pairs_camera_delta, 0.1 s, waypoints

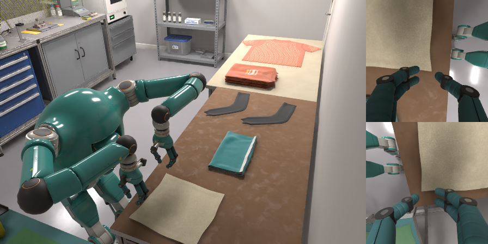R -180 278 1104, 3 85 52, 87 24 -44, 30, tips 0 -24 146, 12 24 147, -12 23 147. L -79 170 1270, 3 85 53, -88 -23 42, 30, tips 0 24 146, 12 -23 146, -12 -23 146. Base. Camera 1738, -3 -85 -53

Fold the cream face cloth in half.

R: position x=+1 y=+12 z=+8 grip=+1 thumb thumb_x=+0 thumb_y=+0 thumb_z=+0 index index_x=+0 index_y=+1 index_z=-1 middle middle_x=+0 middle_y=+0 middle_z=+0 | L: position x=+1 y=+12 z=+8 grip=+1 thumb thumb_x=+0 thumb_y=+0 thumb_z=+0 index index_x=+0 index_y=-1 index_z=+0 middle middle_x=+0 middle_y=+0 middle_z=+0 | base forward=+0 left=+0 turn_left=+0.0
